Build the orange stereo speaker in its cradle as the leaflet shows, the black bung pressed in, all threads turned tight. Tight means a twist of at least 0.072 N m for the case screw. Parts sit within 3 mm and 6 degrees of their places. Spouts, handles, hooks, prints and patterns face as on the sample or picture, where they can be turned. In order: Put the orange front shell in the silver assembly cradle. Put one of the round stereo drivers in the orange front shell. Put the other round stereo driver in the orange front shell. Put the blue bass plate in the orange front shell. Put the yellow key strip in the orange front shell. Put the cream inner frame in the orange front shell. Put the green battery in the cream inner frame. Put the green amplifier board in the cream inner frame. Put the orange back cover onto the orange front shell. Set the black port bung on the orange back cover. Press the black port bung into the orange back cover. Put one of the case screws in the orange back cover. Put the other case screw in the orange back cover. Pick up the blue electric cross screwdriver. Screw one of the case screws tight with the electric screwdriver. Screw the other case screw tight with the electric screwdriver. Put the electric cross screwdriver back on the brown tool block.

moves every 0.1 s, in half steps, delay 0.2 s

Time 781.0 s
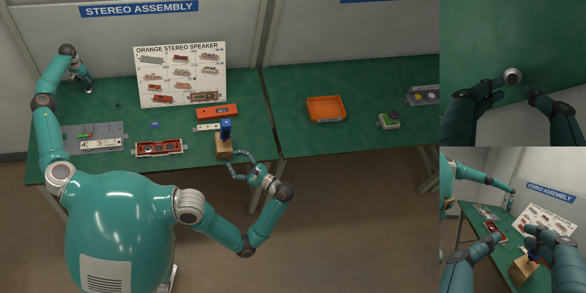C559 R530835438420507560552456574035t500474645i512525646m488525646e546891371 L355883566506599510405503530026t500522646i512479647m488479646e343823486

hold
hold
L498502499
L498506499
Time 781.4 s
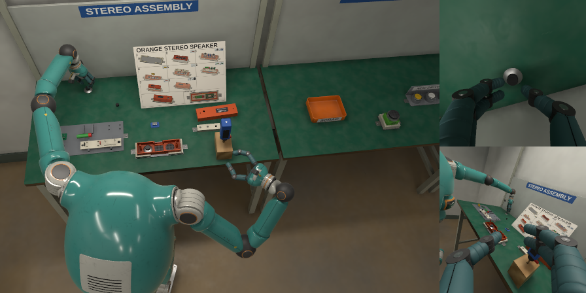C559 R530835438420507560552456574035t500474645i512525646m488525646e546891371 L356884566506599510405503530026t500522646i512479647m488479646e344823486

L500514497503500500500
L501518498
L498522499
L500524500
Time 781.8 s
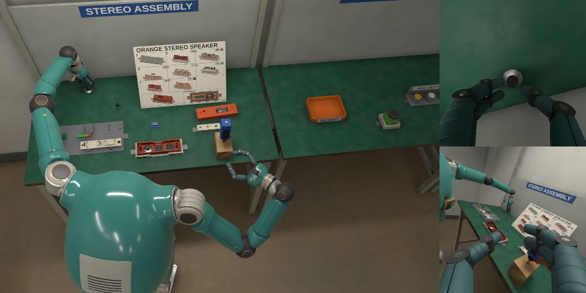C559 R530835438420507560552456574035t500474645i512525646m488525646e546891371 L355886566506599511405503530026t500522646i512479647m488479646e342824486

L500518500
L500510500
L500504500
hold
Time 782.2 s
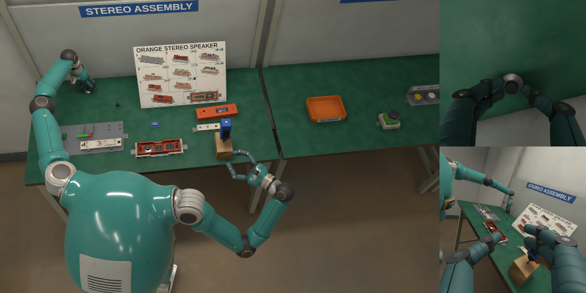C559 R530835438420507560552456574035t500474645i512525646m488525646e546891371 L355890566506599511405503530026t500522646i512479647m488479646e341826486

Lt500496500i500504500m500503500
Lt500495500i500505500m500504500
Lt500495500i500505500
Lt500495500i500505500m500504500
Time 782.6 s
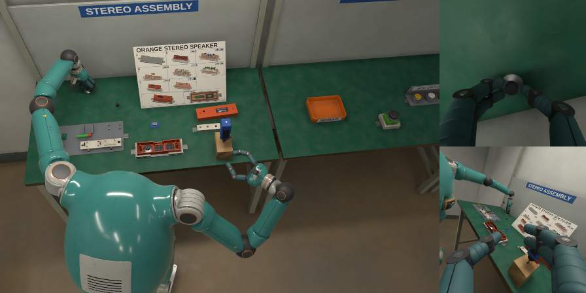C559 R530835438420507560552456574035t500474645i512525646m488525646e546891371 L355890566506599511405503530022t500520646i512481647m488480646e341826486

Lt500495500i500505500m500504500
Lt500495500i500505500m500504500
Lt500497499i500502499m500501500
Lt500492496i500505497m500505498
Lt500488494i500509496m500508497
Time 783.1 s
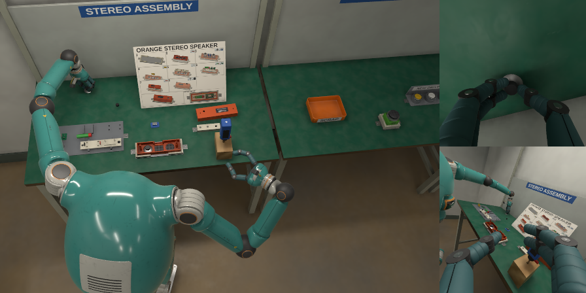C559 R530835438420507560552456574035t500474645i512525646m488525646e546891371 L355890566506599511405503530013t500515646i512486647m488484647e341826486

Lt500487494i500510496m500509496
Lm500510496
hold
hold
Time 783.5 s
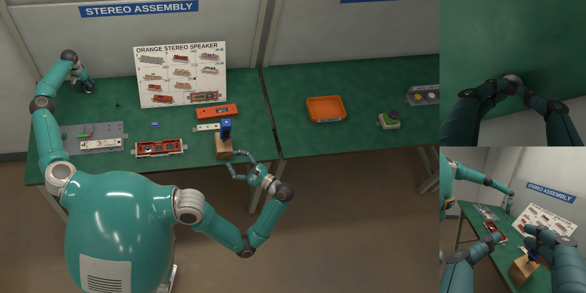C559 R530835438420507560552456574035t500474645i512525646m488525646e546891371 L355890566506599511405503530011t500513645i512487646m488485646e341826486

L500494500
L501486498500502500500
L507472495500506500500
L516460487500510500500
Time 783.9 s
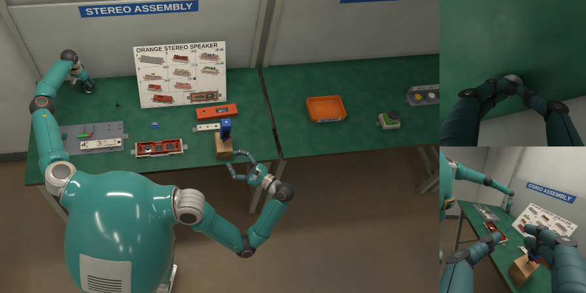C559 R530835438420507560552456574035t500474645i512525646m488525646e546891371 L355890566506599511405503530011t500513645i512487646m488485646e341826486

L529450477500516500500
L541446469500524500500
L550456461498532499500
L557472456498536499500
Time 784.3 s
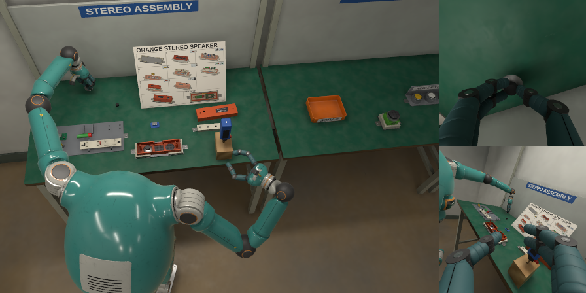C559 R530835438420507560552456574035t500474645i512525646m488525646e546891371 L359882563507599511407503537011t500513645i512487646m488485646e339821484

L561486454500536500500
L559494453500536500500
L558500455497536500500e500488497
L560500456497536500500
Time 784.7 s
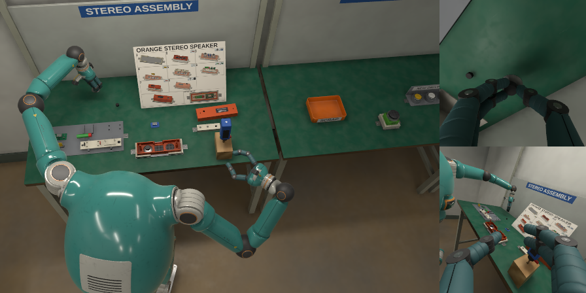C559 R530835438420507560552456574035t500474645i512525646m488525646e546891371 L371875554510599509420502559011t500513645i512487646m488485646e335816481

L561500454500538500500
L558500455501538498500
L558500455498536499500
L560500456498536499500
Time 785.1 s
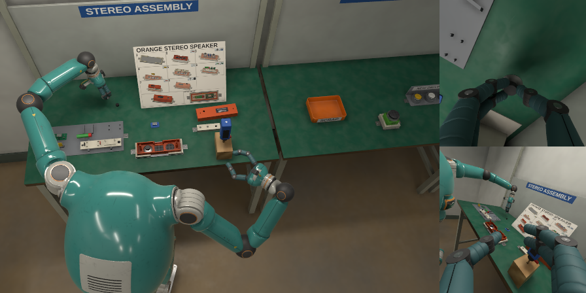C559 R530835438420507560552456574035t500474645i512525646m488525646e546891371 L385875544511599505439502580011t500513645i512487646m488485646e335814481

L560500456500536500500
L561500454500536500500
L561500454498536499500
L560500456498536499500
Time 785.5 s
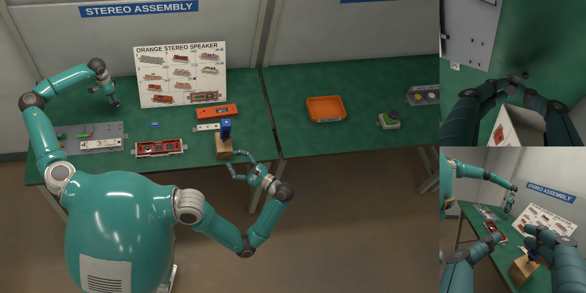C559 R530835438420507560552456574035t500474645i512525646m488525646e546891371 L398875535512599502464503593011t500513645i512487646m488485646e337814482

L558500455500536500500
L558500455500536500500e530496511
L560500456500536500500e532494511
L560500456500538500500e537496512
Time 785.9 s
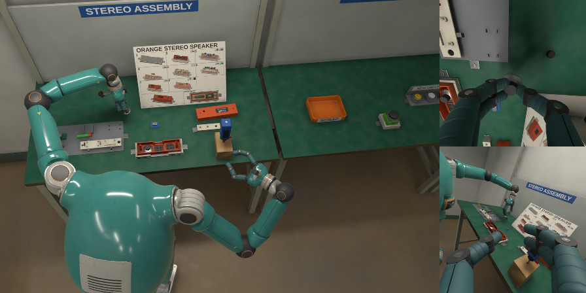C559 R530835438420507560552456574035t500474645i512525646m488525646e546891371 L411875525512599498490503600011t500513645i512487646m488485646e342814484

L560500456498536499500
L561498454498536499500
L561498454500536500500
L558500455500536500500
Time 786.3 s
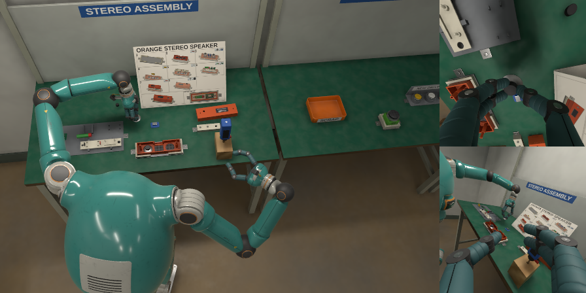C559 R530835438420507560552456574035t500474645i512525646m488525646e546891371 L425875515511599495518503598011t500513645i512487646m488485646e350814487

L560500456500536500500
L560500456500536500500
L560500456500536500500
L560500456500536500500t500489496i500509497m500511496
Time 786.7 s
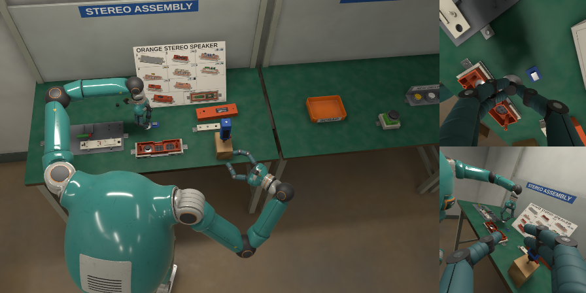C559 R530835438420507560552456574035t500474645i512525646m488525646e546891371 L438875505509599492545503589011t500513645i512487646m488485646e361814490

L560500456501536498500
L560502456501536498500
L556510458500534500500e559502497
L549520463498530499500e555506496
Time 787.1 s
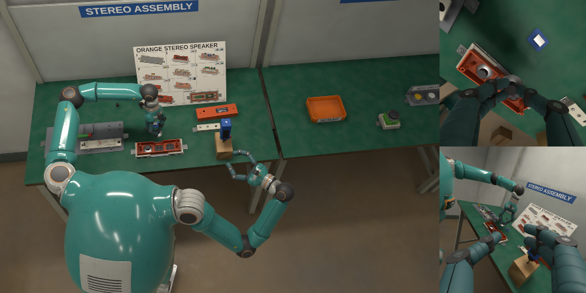C559 R530835438420507560552456574035t500474645i512525646m488525646e546891371 L451875496506599490568503573011t500514645i512487646m488485646e373815491

L536528472498522499500
L522530482501514498500
L510524490
L504514495500502500500
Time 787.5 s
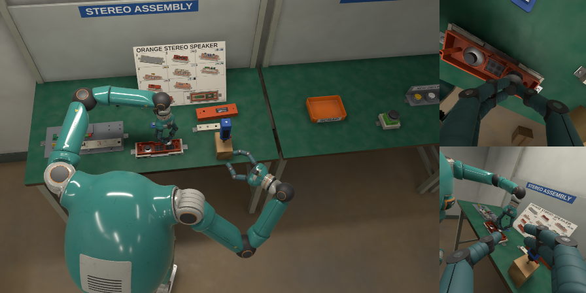C559 R530835438420507560552456574035t500474645i512525646m488525646e546891371 L462879488504599489582503556011t500514645i512487646m488485646e385817491

L500506500
hold
hold
hold
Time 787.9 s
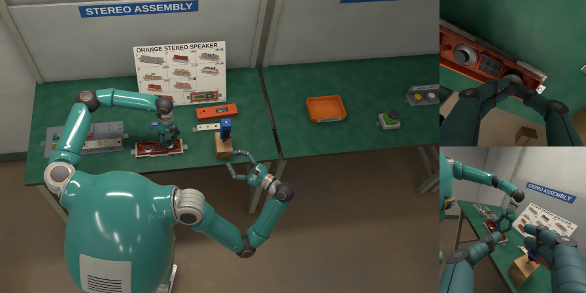C559 R530835438420507560552456574035t500474645i512525646m488525646e546891371 L464882486504599489584503554011t500514645i512487646m488485646e387819491

L502500501
L502502501500500503500
L502506501
L502512501
L500516500
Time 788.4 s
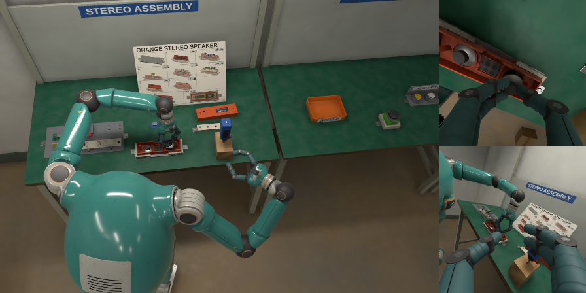C559 R530835438420507560552456574035t500474645i512525646m488525646e546891371 L464883487503599489584504554011t500514645i512487646m488485646e387819491

L500518500
L500518500
L500516500
L500510500
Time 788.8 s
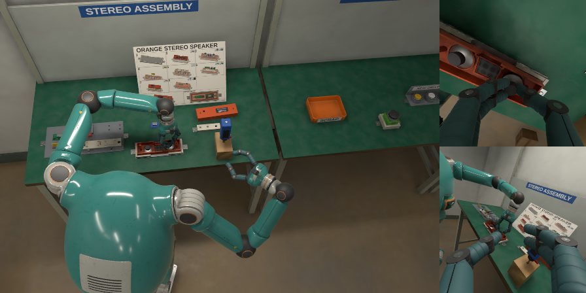C559 R530835438420507560552456574035t500474645i512525646m488525646e546891371 L464886487502599489584504554011t500514645i512487646m488485646e388821491

L500506500
hold
hold
Lt500491496i500506498m500508497
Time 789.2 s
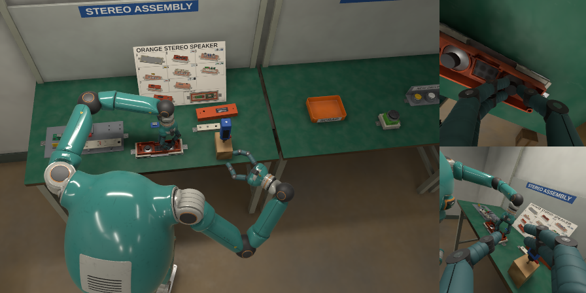C559 R530835438420507560552456574035t500474645i512525646m488525646e546891371 L464888487503599489584504554011t500514645i512487646m488485646e388822491

Lt500497499i500502499m500503499
Lt500501500i500499500m500499500
Lt500502500i500498500m500498500
Lt500503500i500497500m500497500
hold
hold
Lt500501500i500499500m500501500
Lt500501500i500499500m500501500
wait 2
L500494500
L500486500
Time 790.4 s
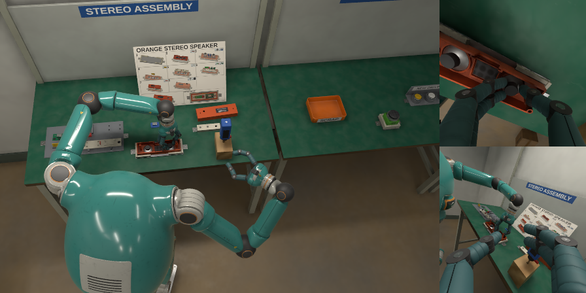C559 R530835438420507560552456574035t500474645i512525646m488525646e546891371 L464888487503599489584504554019t500518646i512483646m488482646e388822491

L500476500
L499466502
L494460511502504501500i500499500
L487462523502510501500t500504500i500495500m500496500
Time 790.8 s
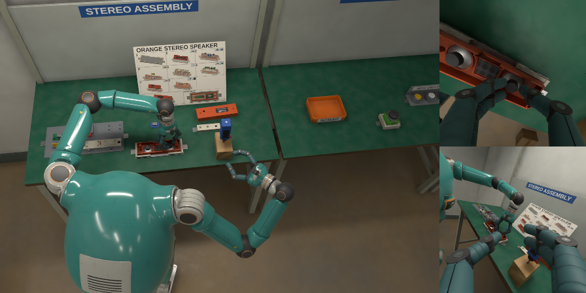C559 R530835438420507560552456574035t500474645i512525646m488525646e546891371 L464885487503599489584504554019t500519646i512483646m488482646e388820491

L474472541503516503500t500507500i500493500m500493500
L462482559506522502500
L453492573507528504500
L448502582509532502500
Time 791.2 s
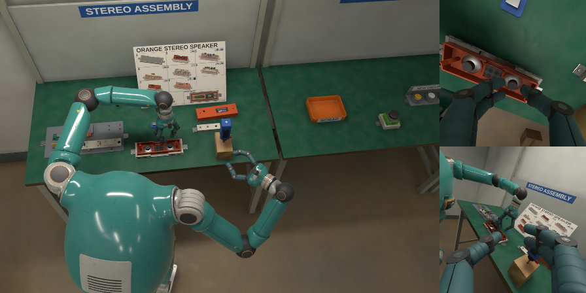C559 R530835438420507560552456574035t500474645i512525646m488525646e546891371 L460878492501600490588504548026t500522646i512479646m488479646e385817490

L449512580509532502500
L453522573509528502500
L464530553506522502500
L476532535504514501500
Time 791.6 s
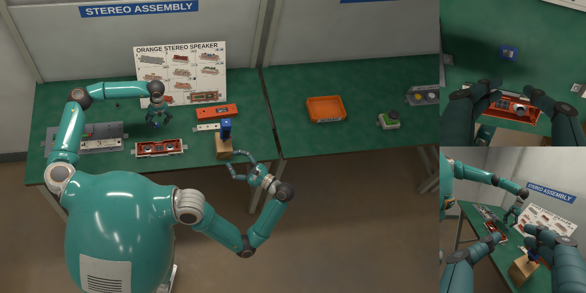C559 R530835438420507560552456574035t500474645i512525646m488525646e546891371 L449878509497600496596504527033t500525646i512476646m488476646e379817491

L489524520503506500500
L496514507
L500508500
hold
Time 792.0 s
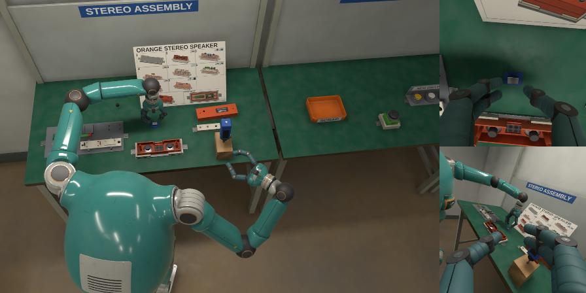C559 R530835438420507560552456574035t500474645i512525646m488525646e546891371 L443884517496600500599504516033t500525646i512476646m488476646e375821492

L500500500500502500500
hold
hold
L500502500
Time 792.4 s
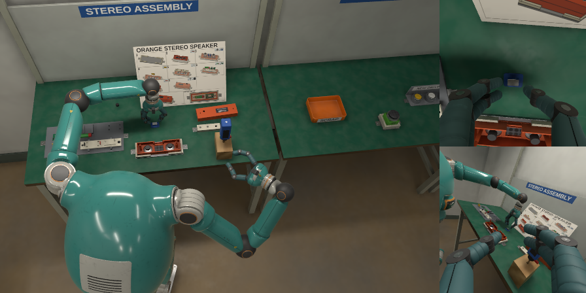C559 R530835438420507560552456574035t500474645i512525646m488525646e546891371 L443885518496600500599504516033t500525646i512476646m488476646e375821492

L500506500
L501514498
L501518498502498501500
L500522500
